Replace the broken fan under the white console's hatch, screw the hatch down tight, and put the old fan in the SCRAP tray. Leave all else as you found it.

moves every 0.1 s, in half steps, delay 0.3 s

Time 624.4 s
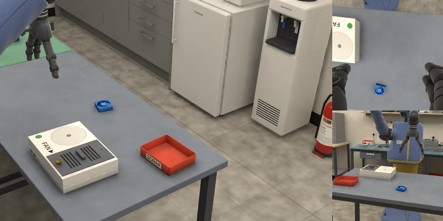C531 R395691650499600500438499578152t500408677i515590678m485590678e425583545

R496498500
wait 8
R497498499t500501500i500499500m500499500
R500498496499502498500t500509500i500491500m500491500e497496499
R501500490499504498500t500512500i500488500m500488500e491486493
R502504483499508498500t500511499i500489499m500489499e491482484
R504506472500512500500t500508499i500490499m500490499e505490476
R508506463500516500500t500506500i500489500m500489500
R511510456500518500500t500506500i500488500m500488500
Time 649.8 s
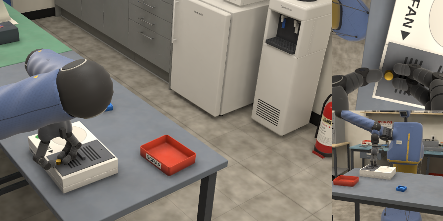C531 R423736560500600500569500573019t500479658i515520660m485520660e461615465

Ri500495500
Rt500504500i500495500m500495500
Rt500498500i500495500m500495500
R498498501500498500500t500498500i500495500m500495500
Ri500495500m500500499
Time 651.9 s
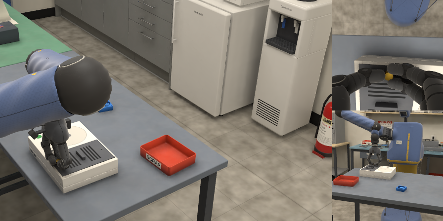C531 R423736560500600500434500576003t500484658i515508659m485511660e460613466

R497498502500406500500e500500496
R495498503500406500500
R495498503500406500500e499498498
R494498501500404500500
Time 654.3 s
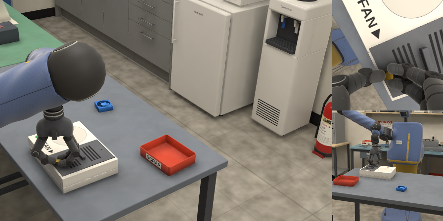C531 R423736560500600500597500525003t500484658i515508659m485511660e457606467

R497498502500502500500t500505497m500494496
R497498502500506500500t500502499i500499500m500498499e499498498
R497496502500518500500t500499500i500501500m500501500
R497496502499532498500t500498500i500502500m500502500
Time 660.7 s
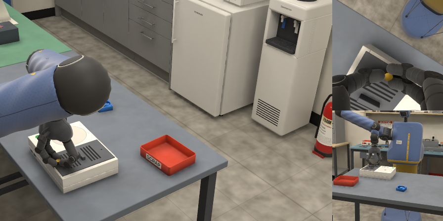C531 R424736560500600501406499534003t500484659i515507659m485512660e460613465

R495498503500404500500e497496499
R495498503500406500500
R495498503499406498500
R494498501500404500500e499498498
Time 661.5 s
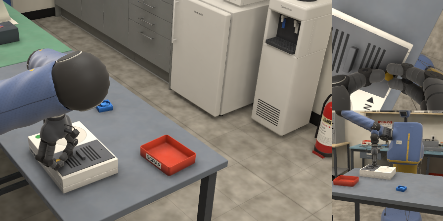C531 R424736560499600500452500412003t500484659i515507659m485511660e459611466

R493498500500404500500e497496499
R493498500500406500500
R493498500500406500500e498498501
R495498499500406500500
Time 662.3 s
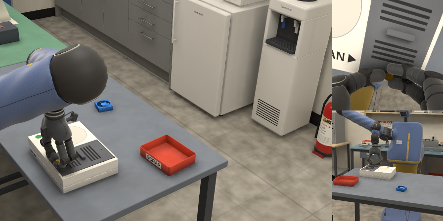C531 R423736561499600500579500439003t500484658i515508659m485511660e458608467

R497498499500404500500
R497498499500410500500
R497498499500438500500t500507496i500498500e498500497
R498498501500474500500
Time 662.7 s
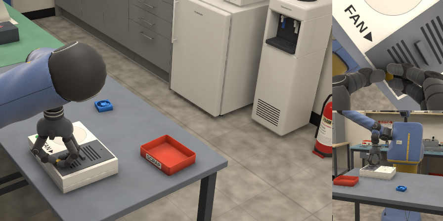C531 R423736560500600500600500506003t500484658i515508659m485512660e457607468

hold
Rt500506496i500499500
Rt500506497m500494497
R498498501500502500500t500502499m500497499
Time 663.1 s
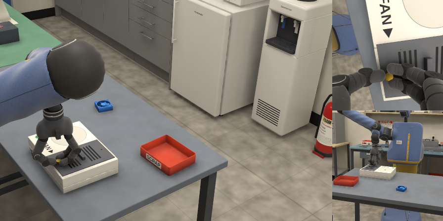C531 R423736560500600500591500542003t500485658i515508659m485512660e457605468

R498498501500506500500t500499500i500501500m500501500
R497496502499516498500t500498500i500502500m500502500
R497496502499526498500t500497500i500504500m500503500
R497498502500552500500t500497499i500505500m500504499
R498498501500580500500t500495500i500511501m500507500e506510490
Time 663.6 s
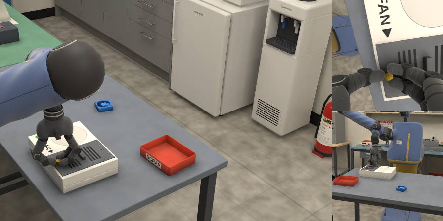C531 R423736560500600500592500539005t500483659i515508659m485512660e457606467

R497498499500592500500t500497500m500507500
R497496502500596500500t500499500m500504500e503508494
R498498501500596500500m500501500
R498498501501596497500t500501500m500499500e503510494
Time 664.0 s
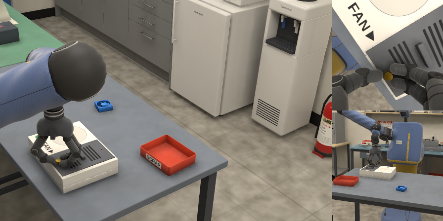C531 R423735560500600499600500494016t500478658i515516660m485518660e457607468

R497498499501596497500
R498496501500596500500e503508494
R498498501500596500500
R498498501499596498500e507510491
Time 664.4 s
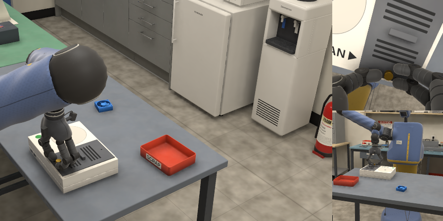C531 R423735561500600500571500430019t500478658i515520660m485520660e458608467

R497498499500596500500
R497496499502596499500e501510490
R497498499501596497500
R497498499499594498500e504508495
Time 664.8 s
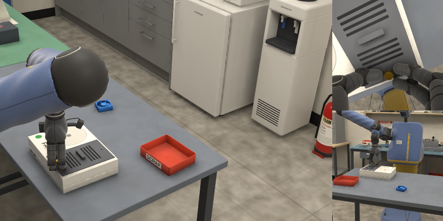C531 R423735561499600500507500400019t500479658i515520660m485520660e459609467

R497498499500596500500
R497498499500596500500e503508489
R497498499500596500500
R497496499500596500500e502508492
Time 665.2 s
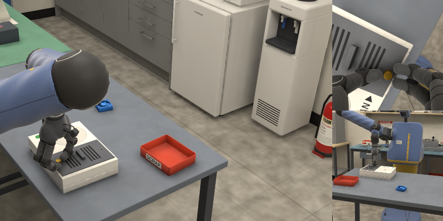C531 R423735560500600500439500420019t500479658i515520660m485520660e459610466

R497496499500596500500
R497498499499596498500e504508495
R496498498499596498500
R496498500502594499500e502508492
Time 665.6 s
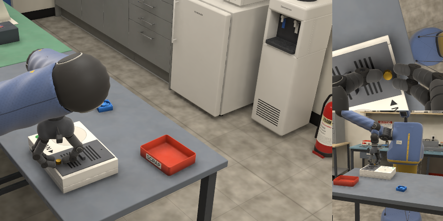C531 R423735560499600500402500480019t500479658i515520660m485520660e459612465

R496498500502596499500
R496498500500596500500e502506496
R496498500500596500500
R497498502500576500500
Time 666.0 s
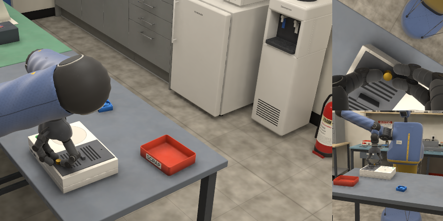C531 R423735560500600501413500549019t500479658i515520660m485520660e460613465

R497498499500536500500
R497498499
hold
hold
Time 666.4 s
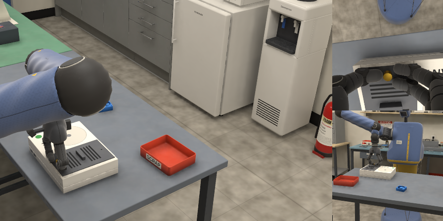C531 R423736560500600500457500590019t500479658i515520660m485520660e460614465

R498498501t500505500i500495500m500495500
hold
Ri500495500m500495500
R497496499499498498500t500498500i500495500m500495500
Ri500495500m500495500
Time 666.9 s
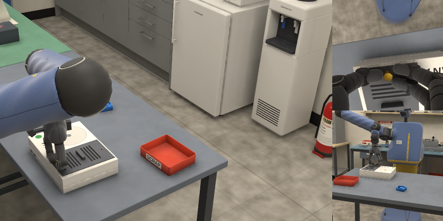C531 R423736560500600500457500590014t500481659i515518660m485518660e461614465

R497498502500498500500i500495500m500500499
R498498501500494500500i500495500m500501499
R497498499500490500500t500501500i500500499m500499500
R497498499500480500500t500504499i500499499m500496500e499498494
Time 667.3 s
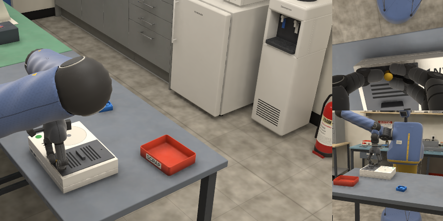C531 R423736560500600500456500590010t500480659i515512660m485513661e460614465

R497498499500464500500t500506498i500498498m500494499
R498496501500440500500t500506497i500496498m500494497
R498498501500418500500e499502491
R498498501500406500500t500506497i500496498m500494497
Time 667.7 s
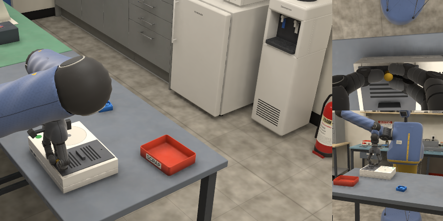C531 R423736560500600500446500584007t500482658i515510660m485513660e460613465

R498496501500404500500e499498494
R498496501500404500500i500497499
R497496502500404500500e498498497
R497496502500406500500
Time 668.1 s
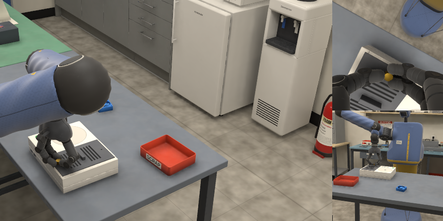C531 R424736560500600500407500538004t500483658i515508659m485511660e460613465

R497496502500406500500e498500497
R497498502500404500500
R497498502500404500500e499498498
R496496500500404500500
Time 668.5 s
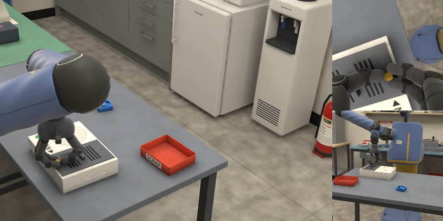C531 R424736560500600501405500469004t500483658i515508659m485511660e460612465

R494496501500406500500
R496498500500406500500e498498497
R496498500500404500500
R494496501500406500500
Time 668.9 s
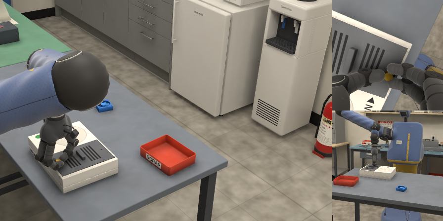C531 R424736560499600500449500414003t500483658i515508659m485511660e459611466

R496498500500406500500e499498498
R496498500500406500500
R496496500500406500500e497496499
R496498500500404500500
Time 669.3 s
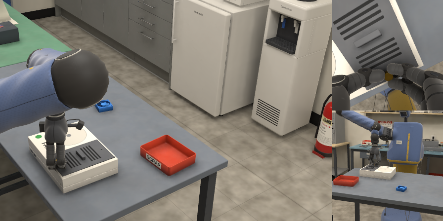C531 R423736561499600500517500401003t500484658i515508659m485511660e459610466

R496498500500404500500e498498497
R496498500500404500500
R497496499500406500500e498498497
R497498499500412500500
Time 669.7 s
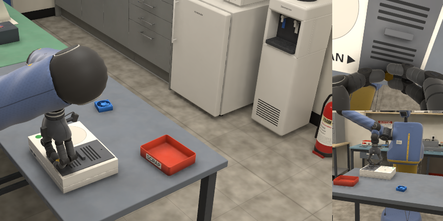C531 R423736561499600500577500437003t500484658i515508659m485511660e458608467

R496498500500446500500
R497498499500480500500
Rt500504498i500499500
Rm500496498
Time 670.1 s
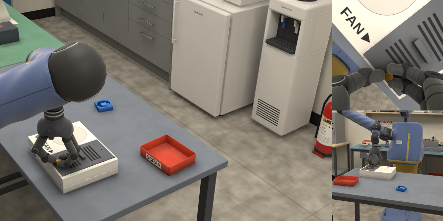C531 R423736560500600500600500497003t500484658i515508659m485511660e457607468

R496498500500498500500t500503499m500497498
R496498500500486500500t500501500i500499500m500499500
R498496501500472500500t500499500i500501500m500501500e498498497
R498498501500464500500t500498500i500502500m500502500
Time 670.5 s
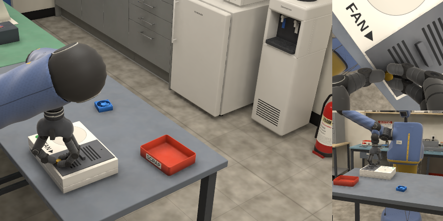C531 R423736560500600500600500501004t500484658i515508659m485511660e458607467

R496498500500462500500t500497500i500504500m500503500
R497498499500462500500t500496500i500505500m500504500
R497498499500466500500t500494500i500513501m500509500
R498496501500480500500t500497500
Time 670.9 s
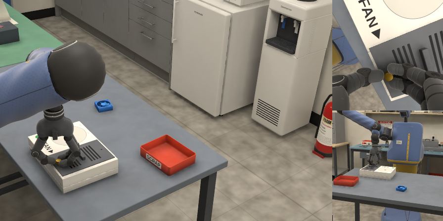C531 R423736560500600500598500522007t500482658i515509659m485513660e457606468

R497496502m500505500
Ri500502500
hold
R497494499
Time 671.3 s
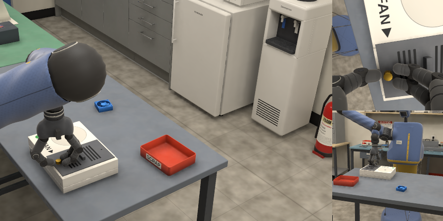C531 R423736560500600500591500541022t500477658i515521660m485521660e457607467

R497480499e493488488
R498466501500502500500
R500468504499520498500
R506480506499544498500
